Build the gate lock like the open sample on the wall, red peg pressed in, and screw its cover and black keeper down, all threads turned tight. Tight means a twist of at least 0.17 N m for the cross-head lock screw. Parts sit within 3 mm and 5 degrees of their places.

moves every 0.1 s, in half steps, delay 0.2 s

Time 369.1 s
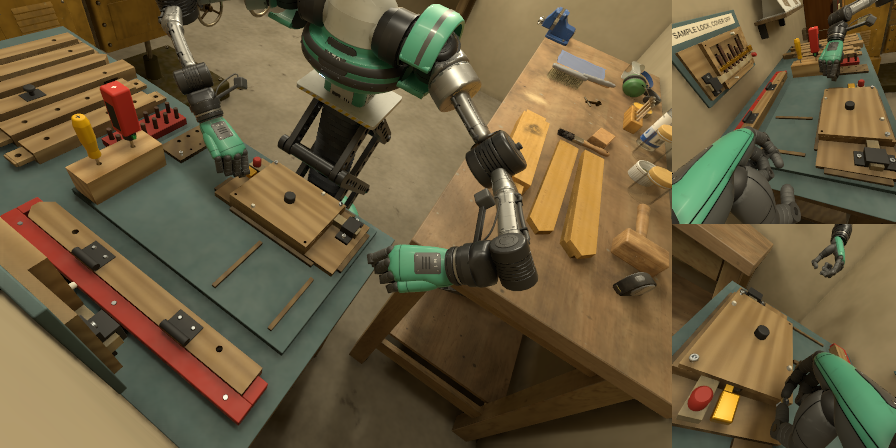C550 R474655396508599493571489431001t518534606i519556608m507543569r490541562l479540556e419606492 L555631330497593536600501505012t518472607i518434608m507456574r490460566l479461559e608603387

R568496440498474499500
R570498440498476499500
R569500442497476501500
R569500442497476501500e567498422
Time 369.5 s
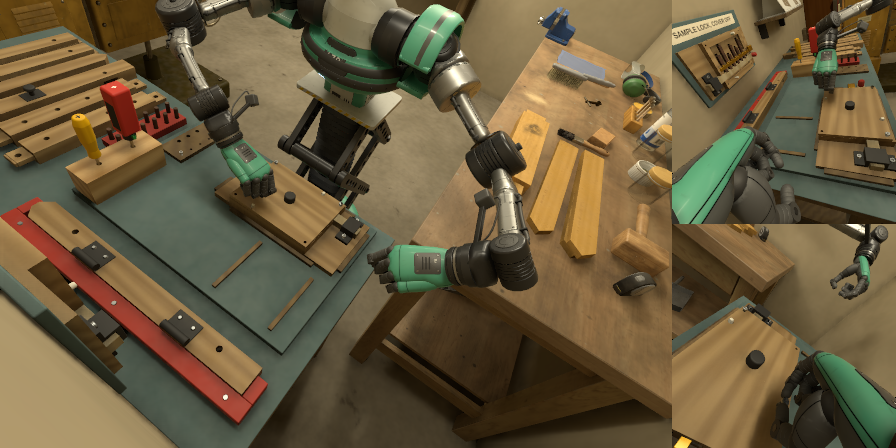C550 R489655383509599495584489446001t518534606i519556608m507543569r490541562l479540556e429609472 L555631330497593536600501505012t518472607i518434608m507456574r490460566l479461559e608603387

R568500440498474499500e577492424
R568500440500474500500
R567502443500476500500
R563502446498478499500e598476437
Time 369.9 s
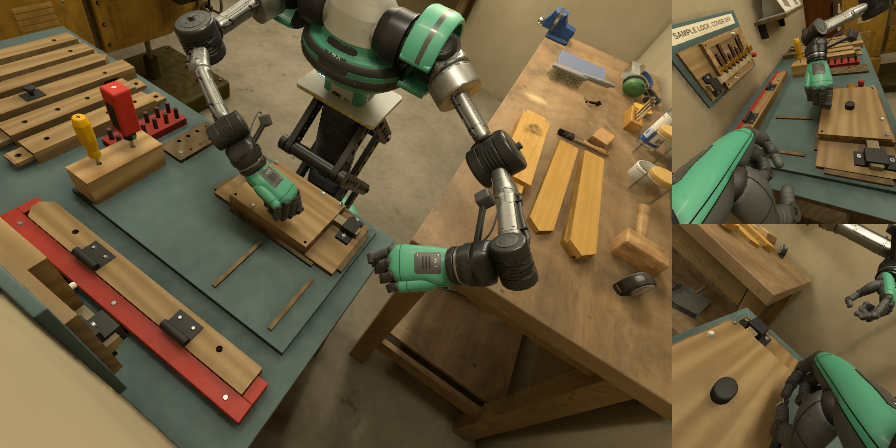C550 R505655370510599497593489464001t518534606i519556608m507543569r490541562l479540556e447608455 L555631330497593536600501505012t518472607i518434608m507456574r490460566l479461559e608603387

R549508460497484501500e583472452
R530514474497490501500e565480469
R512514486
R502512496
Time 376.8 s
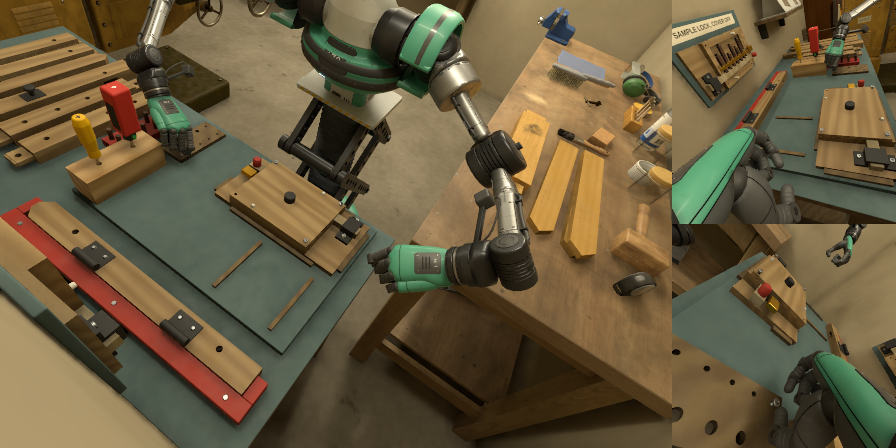C550 R430667424496598480574489433009t518530606i518565608m506543574r490541566l479539559e416599527 L555631330497593536600501505012t518472607i518434608m507456574r490460566l479461559e608603387

R502524501e498502490
R500510500
R499504502
hold
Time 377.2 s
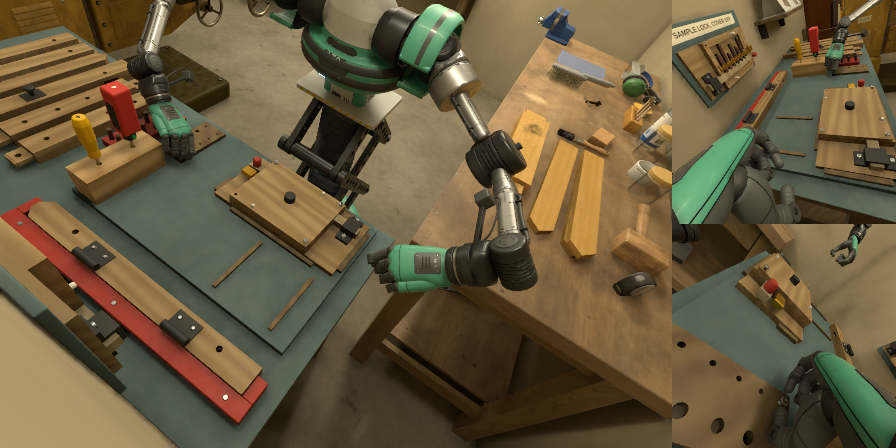C550 R430671423496598479575489434009t517530606i518565608m506543574r490541566l479539559e415599526 L555631330497593536600501505012t518472607i518434608m507456574r490460566l479461559e608604387

Rt500499501
hold
Rt500502501i500497500
Rt500504500i500495500
hold
Rt500503500i500495500
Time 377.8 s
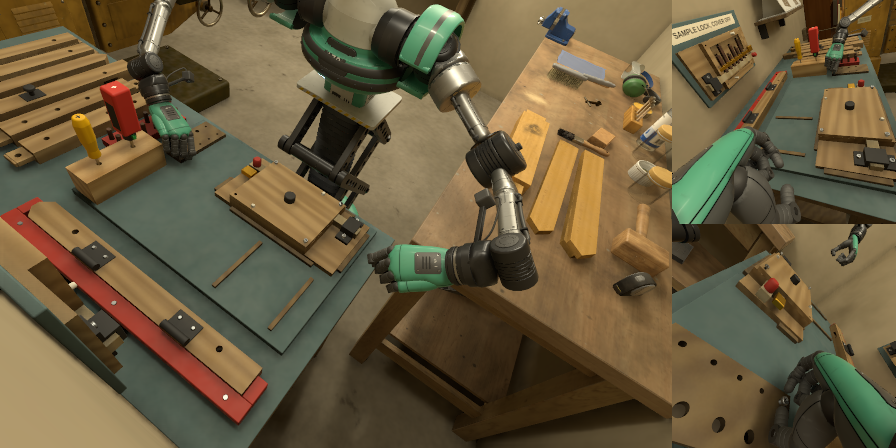C550 R430671424496598480575489434007t517531606i518563608m506543574r490541566l479539559e415599526 L555631330497593536600501505012t518472607i518434608m507456574r490460566l479461559e608604387

Ri500495500
Rt500501501i500495500
Rt500498501i500499500
Rt500499500i500499499m500501499r500500499l500500499
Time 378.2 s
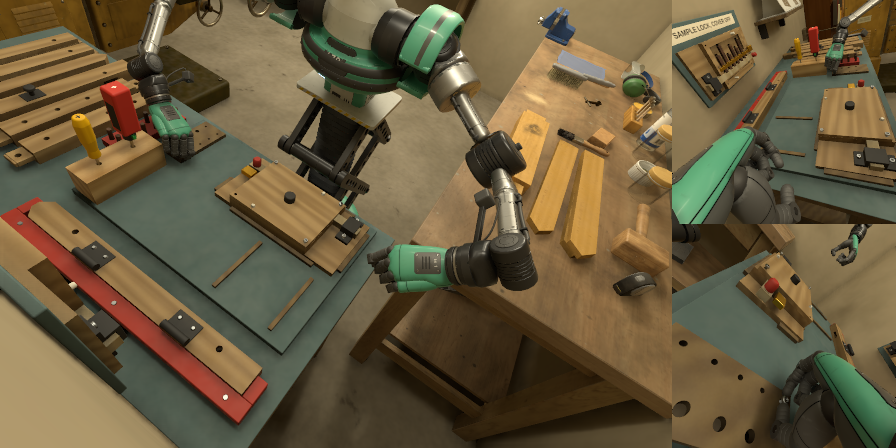C550 R430671424496598480575489434001t517534606i518558608m506543574r490541566l479539559e415599526 L555631330497593536600501505012t518472607i518434608m507456574r490460566l479461559e608604387

R500502500m500500497r500500498l500500498
Rt501501500i501497499r500500497l500500497
R500500500m500500497
R500492500r500500498
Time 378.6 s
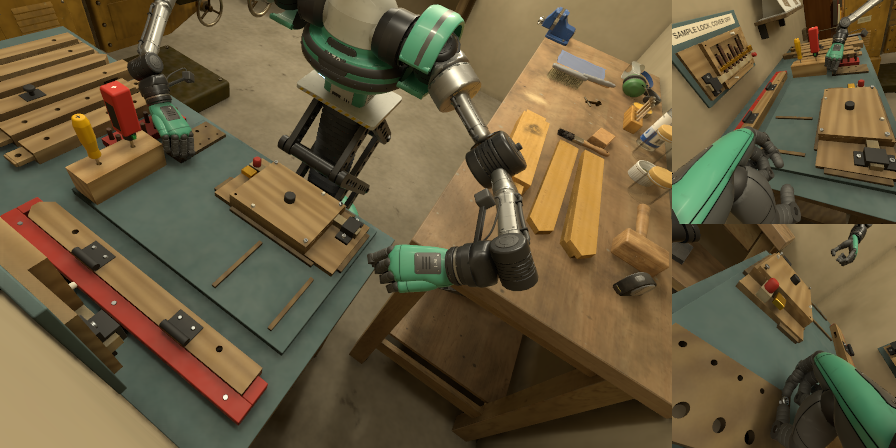C550 R430671424496598480575489434001t517534605i518557608m506543572r490541564l479539558e415599526 L555631330497593536600501505012t518472607i518434608m507456574r490460566l479461559e608604387

R500484500
R500472500t500502499m500500499
R500468500
R500478500
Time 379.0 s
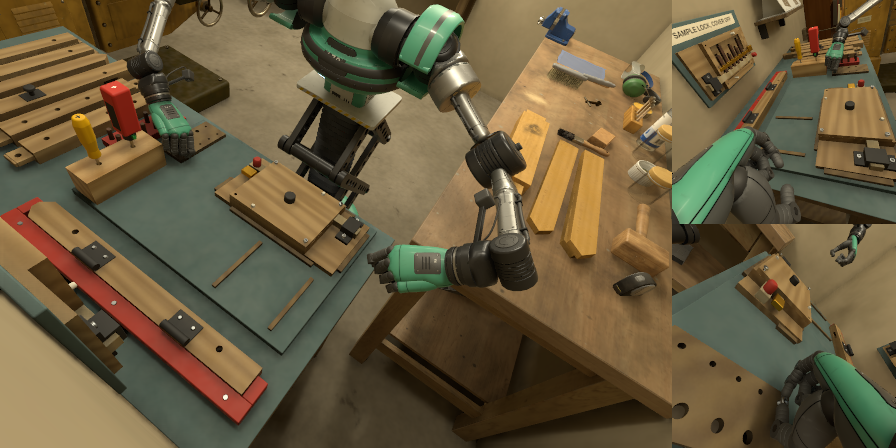C550 R430669424496598480575489434001t518534606i519556608m506543570r491540562l479539556e415598527 L555631330497593536600501505012t518472607i518434608m507456574r490460566l479461559e608604387

hold
hold
hold
hold
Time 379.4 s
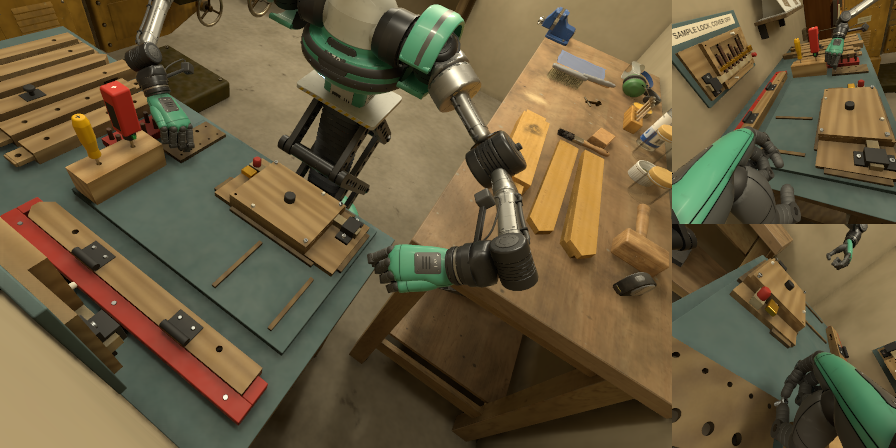C550 R430665424496598480575489434000t518534606i519556608m506543569r491540562l479539556e415598527 L555631330497593536600501505012t518472607i518434608m507456574r490460566l479461559e608604387

R511484489500502500500
R524466478500504500500
R539456464500506500500
R551456456500508500500
R560468449500510500500
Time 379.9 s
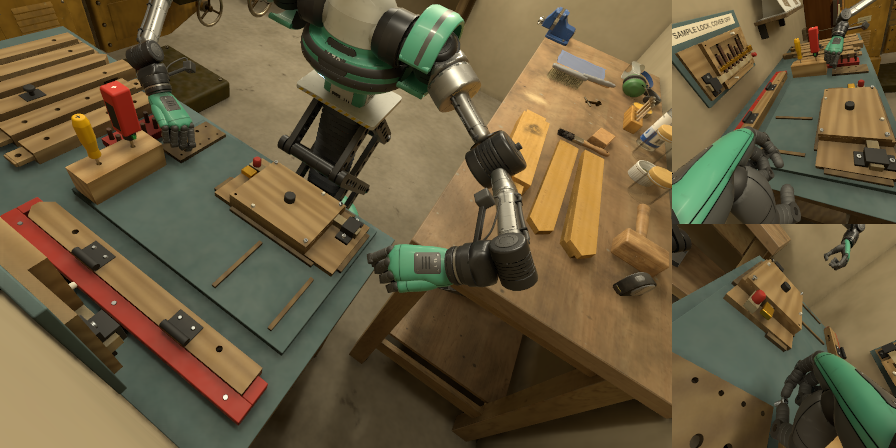C550 R434660420496598480573489433000t518534606i519556608m506543569r491540562l479539556e415597524 L555631330497593536600501505012t518472607i518434608m507456574r490460566l479461559e608604387

R566482445500510500500
R568492441500508500500e498502436
R569498442498508499500e501500429
R569500444498508499500
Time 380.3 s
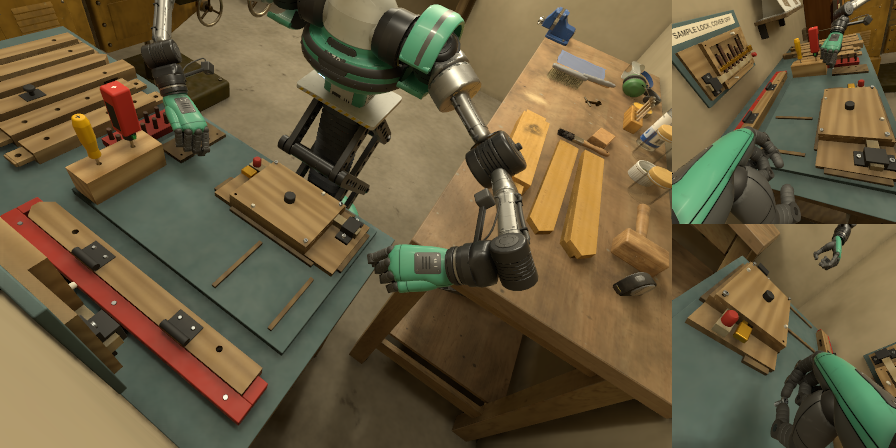C550 R447655409495598480569489428000t518534606i519556608m506543569r491540562l479539556e414598513 L555631330497593536600501505012t518472607i518434608m507456574r490460566l479461559e608603387

R569502444500508500500
R566500445499508502500
R562502450499508502500
R548508462498506499500
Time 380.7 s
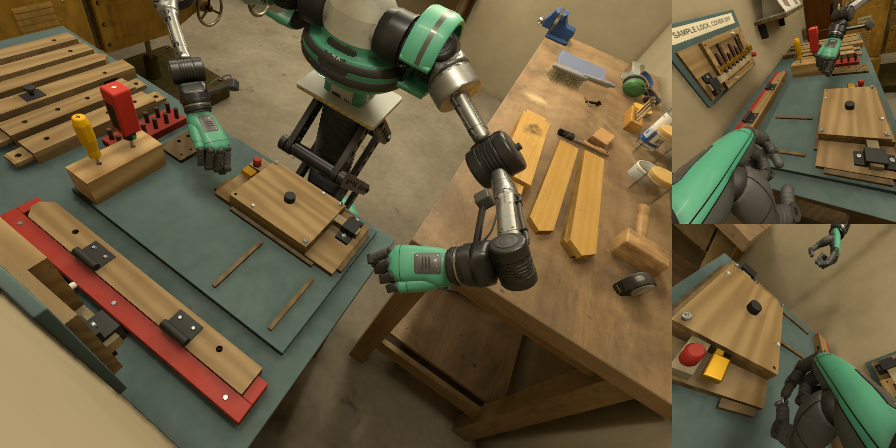C550 R462655396494598481564489424000t518534606i519556608m506543569r491540562l479539556e416599497 L555631330497593536600501505012t518472607i518434608m507456574r490460566l479461559e608603387

R532516476498504499500
R515516491
R505512498
R499508502
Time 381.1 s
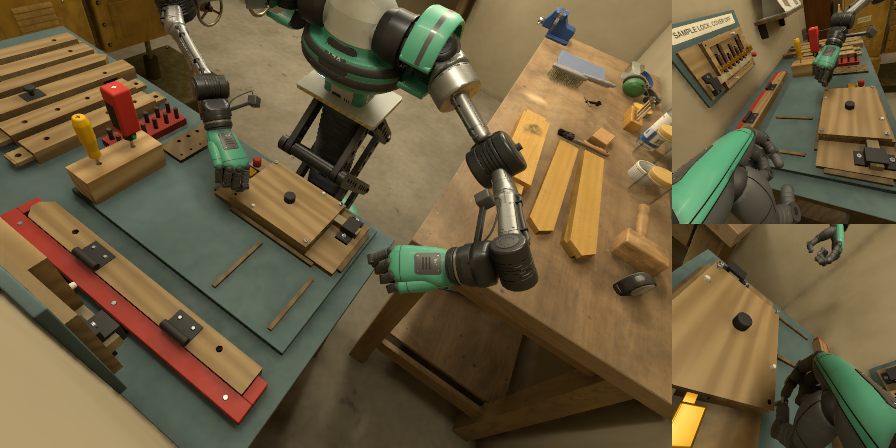C550 R472657389493598481561489422000t518534606i519556608m506543569r491540562l479539556e419602489 L555631330497593536600501505012t518472607i518434608m507456574r490460566l479461559e608603387

R499502502
hold
hold
R500502500
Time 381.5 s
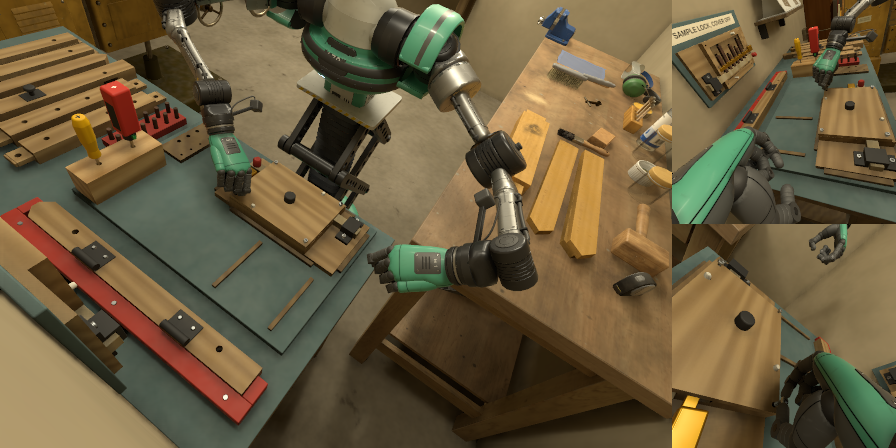C550 R472659389493598480561489422000t518534606i519556608m506543569r491540562l479539556e419603489 L555631330497593536600501505012t518472607i518434608m507456574r490460566l479461559e608603387

R500506500
R501506498
R499504497
R499504497
R501504498
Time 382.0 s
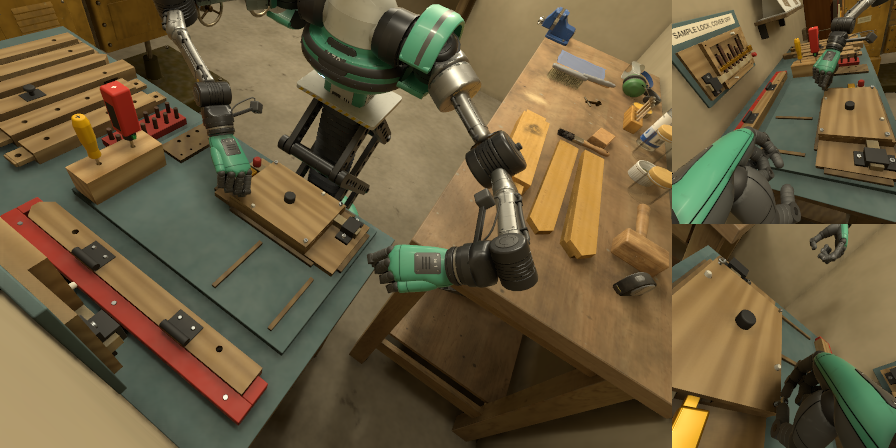C550 R472660388493598480561489422000t518534606i519556608m506543569r491540562l479539556e419603489 L555631330497593536600501505012t518472607i518434608m507456574r490460566l479461559e608603387

hold
hold
hold
R500504500
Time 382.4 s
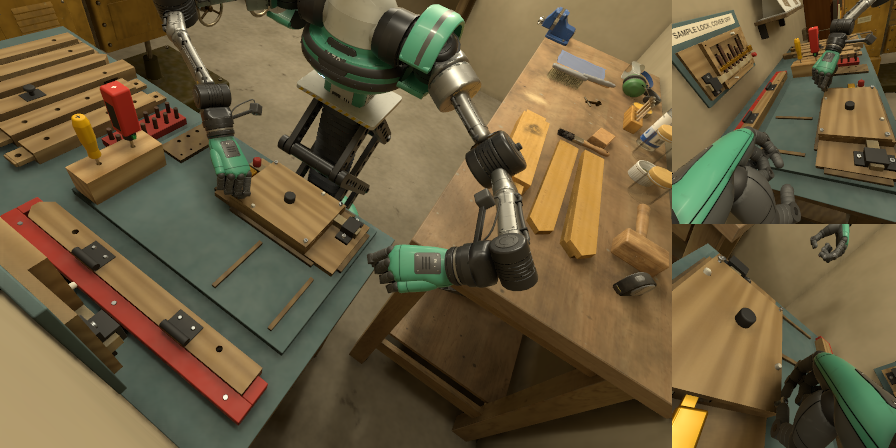C550 R471660388493598480561489422000t518534606i519556608m506543569r491540562l479539556e419603488 L555631330497593536600501505012t518472607i518434608m507456574r490460566l479461559e608603387

R500506500
R500506500
R500504500
hold
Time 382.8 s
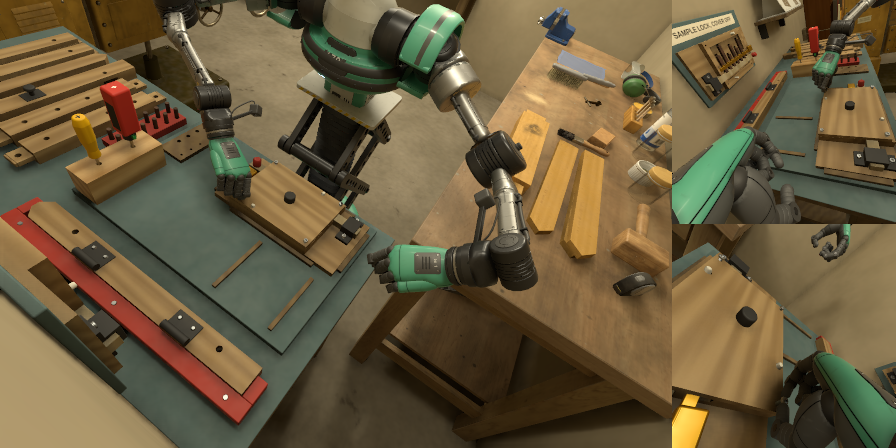C550 R471661388493598480561489422000t518534606i519556608m506543569r491540562l479539556e420604488 L555631330497593536600501505012t518472607i518434608m507456574r490460566l479461559e608603387

hold
hold
Rt501501500i500499500
Rt500499500i500499500
Ri500501500
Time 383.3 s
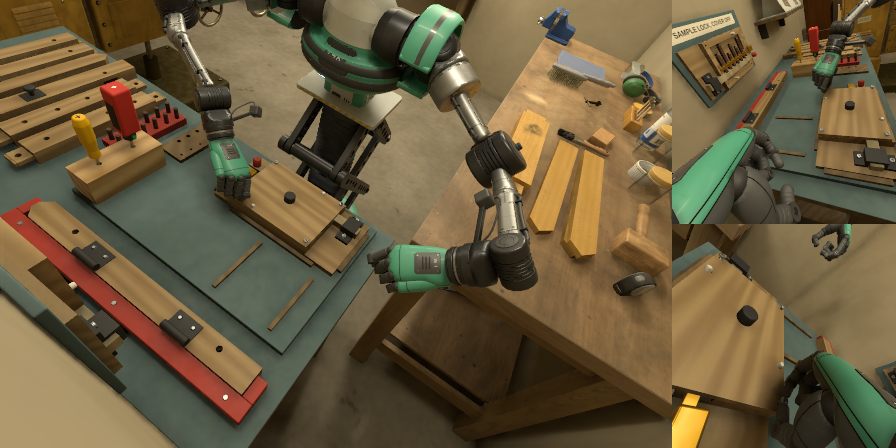C550 R471662388493598480561489422000t518534606i519556608m506543569r491540562l479539556e420604488 L555631330497593536600501505012t518472607i518434608m507456574r490460566l479461559e608603387

Rt500498500i500502500
Rt500498500i500503500
Rt500497500i500503500
Rt500496500i499506499m500500502r500500502l500500501
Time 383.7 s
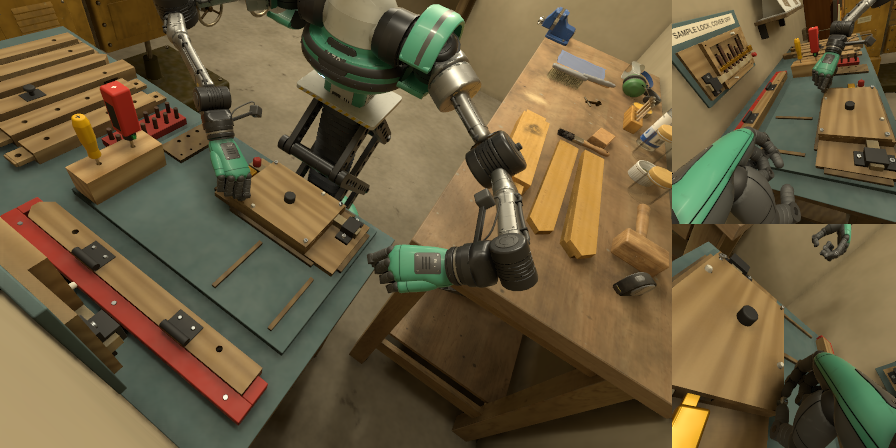C550 R471662388493598480561489422003t518533606i519558609m506543569r491540562l479539556e420604488 L555631330497593536600501505012t518472607i518434608m507456574r490460566l479461559e608603387

Rt500498500m500500503l500500502
Rm500500504
Rr500500502l500500502
hold
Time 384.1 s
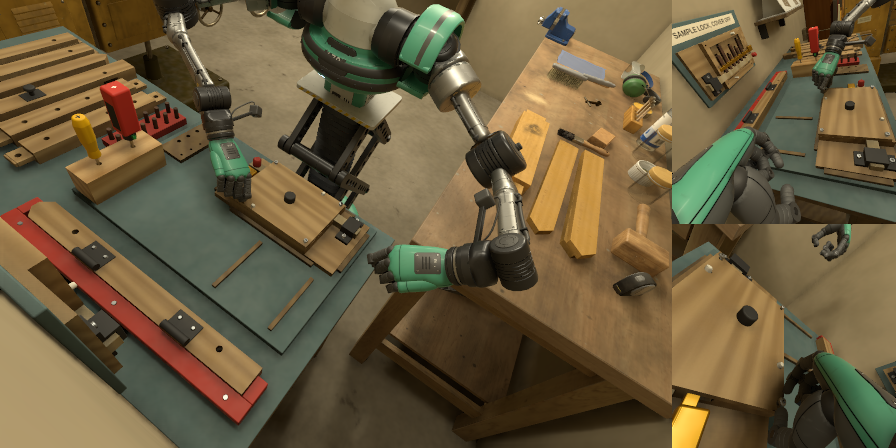C550 R471662388493598480561489422010t518529606i518564608m506543572r491540564l479539558e420604488 L555631330497593536600501505012t518472607i518434608m507456574r490460566l479461559e608603387

Rm500500501
R500496500
R499488502
R499478502
R500472500r499500501
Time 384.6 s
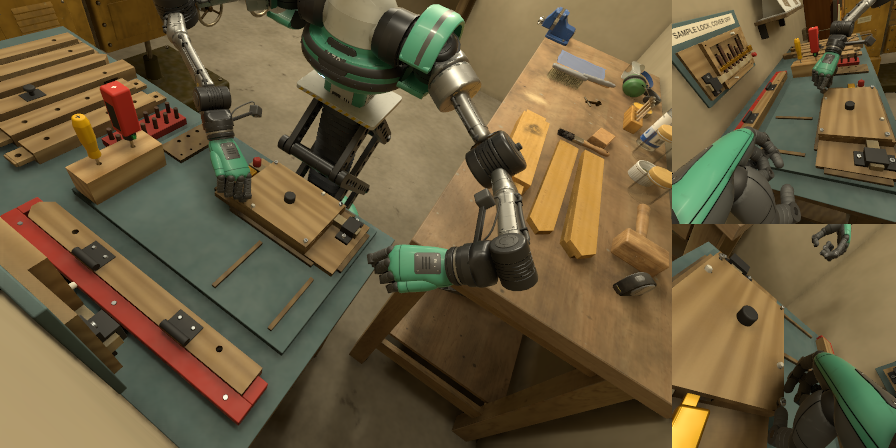C550 R471661388493598480561489422010t518529606i518565608m506543574r491540565l479539559e419604488 L555631330497593536600501505012t518472607i518434608m507456574r490460566l479461559e608603387

R500476500
hold
hold
R500500500
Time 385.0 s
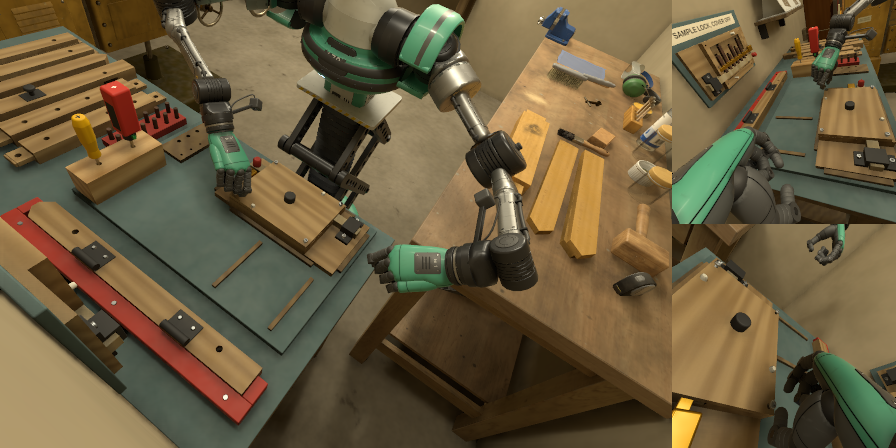C550 R471656388493598480561489422010t518529606i518565608m506543574r490540566l478539559e419602489 L555631330497593536600501505012t518472607i518434608m507456574r490460566l479461559e608603387

hold
Rt500500502i499501502m500500501
Rt500494509i499509511m499501512
Rt501479517i500523517m499512532
Rt499467515i504534513m498542546
Rt500466506i503527504m501554536
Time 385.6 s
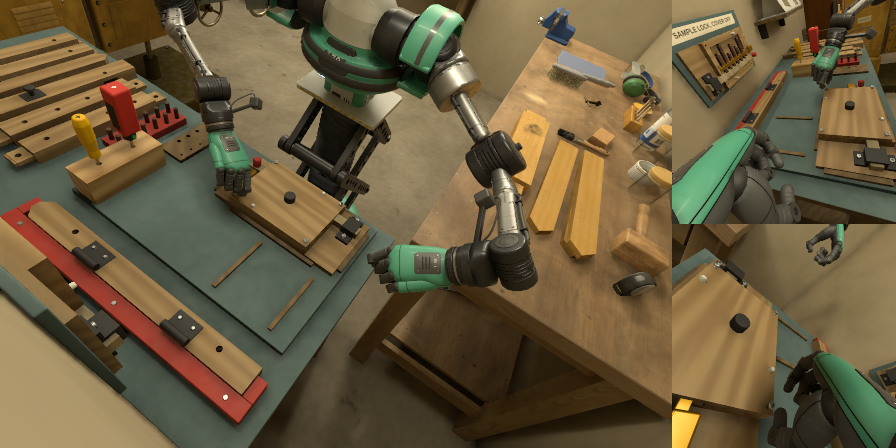C550 R471656388493598480561489422017t518525613i517572616m505543583r490540566l478539559e419602488 L555631330497593536600501505012t518472607i518434608m507456574r490460566l479461559e608603387

Rt497480500i505514499m501548516
Rt497491499i504506499m502526502
hold
hold
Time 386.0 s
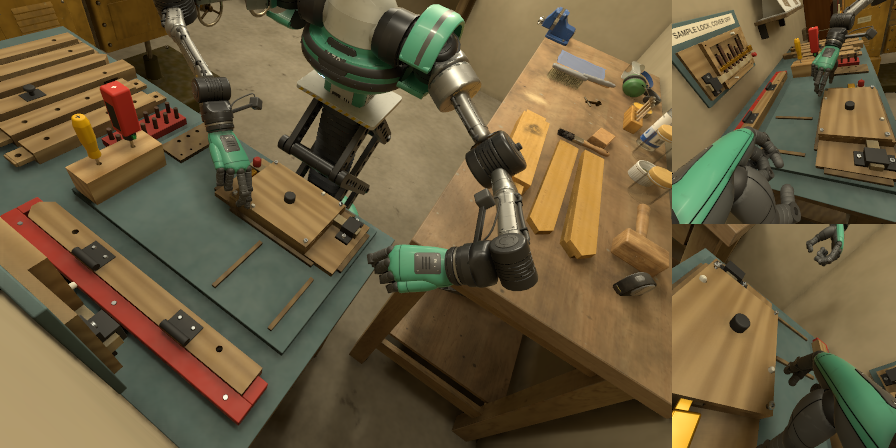C550 R471656388493598480561489422096t516489623i522604625m506600626r490540566l478539559e419602488 L555631330497593536600501505012t518472607i518434608m507456574r490460566l479461559e608603387

hold
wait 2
R500494500t500502501i500499500
R497474503500504500500t500511502i500494501m500494500e497484503
R491450505500506500500t500516501i500489500m500488500e493472506
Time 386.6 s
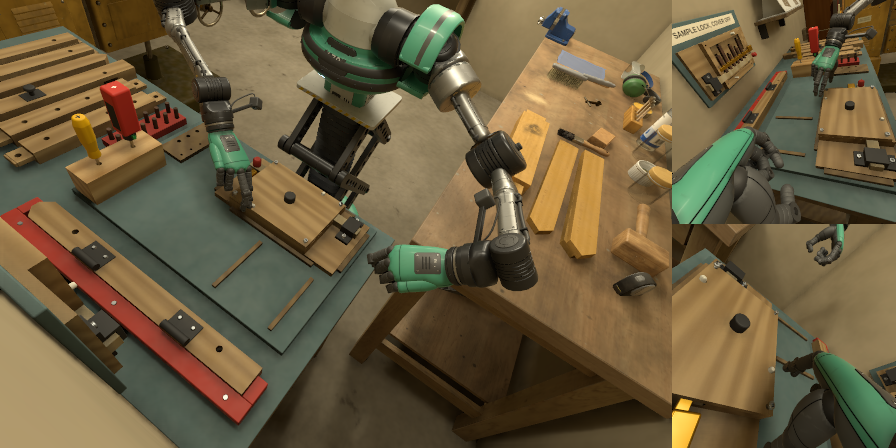C550 R471655388493598480561489422096t515489623i523601626m507606625r490540566l478539559e419602488 L555631330497593536600501505012t518472607i518434608m507456574r490460566l479461559e608603387

R484424506503508499500m500488500e490462509
R482404508503510499500t500509500i500496498m500488500
R480394507500510500500t500505500i500494499m500488500
R480394507500510500500t500506500i500495500m500495500
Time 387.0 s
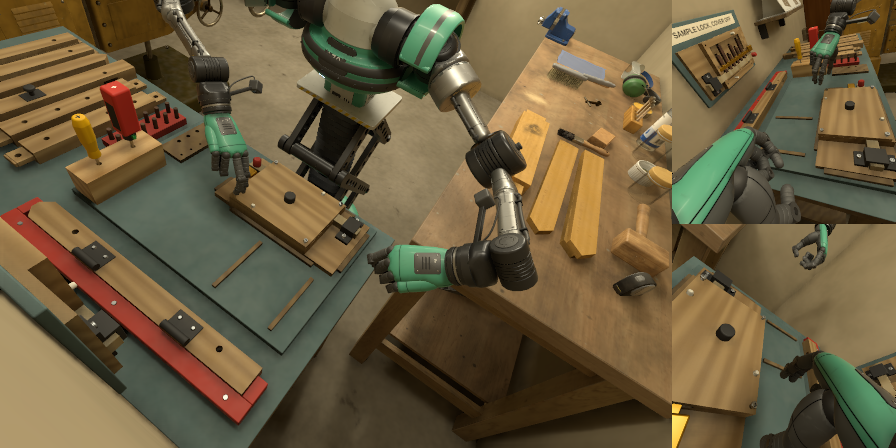C550 R468638389492598481555489418070t515506625i523591625m507590625r490540566l478539559e417594491 L555631330497593536600501505012t518472607i518434608m507456574r490460566l479461559e608604387

R482396508503512499500t500504500i500495500m500496500
R479396509503512499500t500504500m500497500e498454506
R468402510503518499500t501519498i500490500m500489498r500500498l501500498e497454512
R455410514503526497500t500503500i500498500m500498500r501500500l501500500e498460516
